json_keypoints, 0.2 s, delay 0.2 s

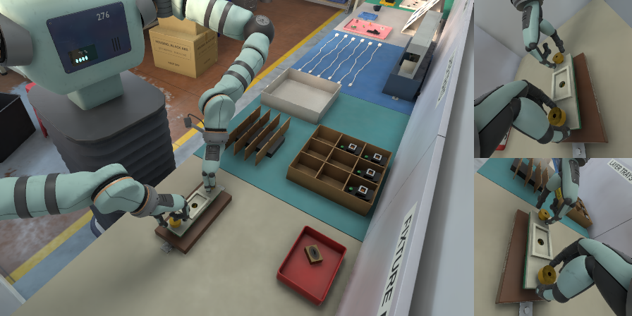R 476 -113 69, 0 -1 -100, 45 89 0, 21, tips 12 16 104, 13 63 105, 5 37 62. L 454 27 68, -1 1 -100, -63 77 2, 21, tips 13 -16 105, 13 -63 105, 5 -36 62. Base. Camera 817 -309 657, -45 55 -71, 75 66 3
{"right": {"points": [476.2, -112.0, 188.5, 467.3, -130.9, 68.6, 485.7, -94.7, 68.4], "thumb": [12.4, 16.4, 104.1], "index": [12.6, 62.6, 105.4], "middle": [5.4, 36.8, 62.1]}, "left": {"points": [455.9, 25.7, 187.7, 441.5, 42.8, 68.1, 467.4, 11.2, 67.4], "thumb": [12.8, -16.1, 104.7], "index": [12.7, -62.9, 105.3], "middle": [5.2, -36.1, 61.9]}, "base": [0.0, 0.0, 0.000]}

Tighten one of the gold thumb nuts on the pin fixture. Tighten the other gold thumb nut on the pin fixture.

{"right": {"points": [478.2, -112.3, 189.6, 484.0, -127.7, 69.6, 471.4, -96.2, 69.7], "thumb": [12.4, 20.4, 104.1], "index": [12.6, 57.6, 105.4], "middle": [5.4, 36.9, 62.2]}, "left": {"points": [457.0, 27.2, 188.6, 440.3, 27.6, 68.7, 472.6, 26.5, 68.5], "thumb": [12.8, -22.1, 104.7], "index": [12.7, -57.9, 105.3], "middle": [5.2, -36.2, 61.3]}, "base": [-0.1, 0.0, 0.000]}
